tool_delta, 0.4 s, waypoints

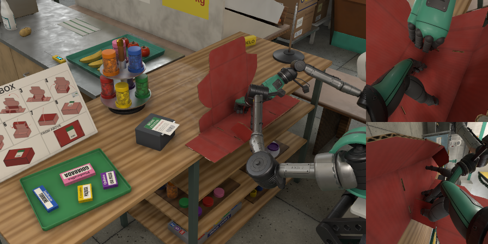R 312 883 1404, -62 71 33, -46 1 -89, 6, tips 13 24 125, 20 46 124, 5 43 123, -12 46 121, -28 49 109. L 265 915 1316, 0 100 2, 17 2 -98, 95, tips 15 7 124, 21 -103 125, 3 -104 125, -12 -104 122, -27 -101 104. Base. Camera 1820, 0 58 82, 100 1 0

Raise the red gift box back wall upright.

R524506523499533497494t506518496i500496498m500500500r500499499l500500500 L497501512496501499501t501500500i500500500m498496501r500499500l500499499 B500500500
